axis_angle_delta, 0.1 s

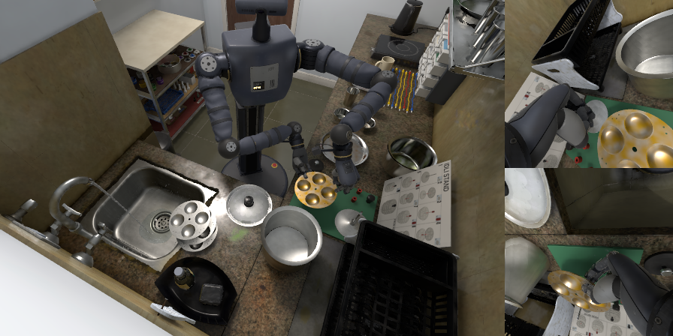R 479 95 103, 100 7 -3, -3 0 -100, 0, tips 15 41 123, 21 52 125, 6 51 125, -12 50 121, -27 57 108. L 620 149 204, 0 0 -100, -100 -8 0, 0, tips 21 -44 80, 17 -48 125, 6 -44 75, -10 -40 66, -22 -39 60. Base. Camera 1012 -303 1028, -56 16 -81, 26 96 1

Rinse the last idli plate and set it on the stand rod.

right position: 0.0 0.0 0.0; rotation: 0.27 -0.96 0.02 0.1; thumb: 0.4 3.8 -2.3; index: -0.2 -2.3 -1.3; middle: -0.1 -1.0 -0.5; ring: 0.1 -0.4 -0.2; little: 0.0 0.0 0.0
left position: 0.0 0.0 0.0; thumb: 0.0 0.0 0.0; index: 0.0 0.0 0.0; middle: 0.0 -0.1 -0.1; ring: 0.0 0.0 0.0; little: 0.0 0.0 0.0
base: 0.0 0.0 0.0
